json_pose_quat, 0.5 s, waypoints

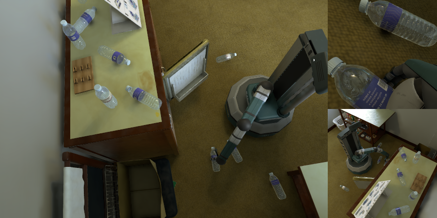R 462 414 37, 54 -13 -83, -84 4 -55, 71, tips 15 4 124, 21 90 125, 4 90 125. Base. Camera 716 630 2001, 7 -36 -93, -99 11 -12
{"arm": {"position": [0.462, 0.414, 0.037], "rotation": [0.159, -0.651, 0.702, -0.243], "gripper": 0.071, "thumb": [0.015, 0.004, 0.124], "index": [0.021, 0.090, 0.125], "middle": [0.004, 0.090, 0.125]}, "base": [0.000, 0.000, 0.000]}

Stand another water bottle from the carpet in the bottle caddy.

{"arm": {"position": [0.461, 0.415, 0.036], "rotation": [0.163, -0.653, 0.700, -0.240], "gripper": 0.059, "thumb": [0.015, 0.010, 0.124], "index": [0.021, 0.083, 0.125], "middle": [0.004, 0.087, 0.125]}}
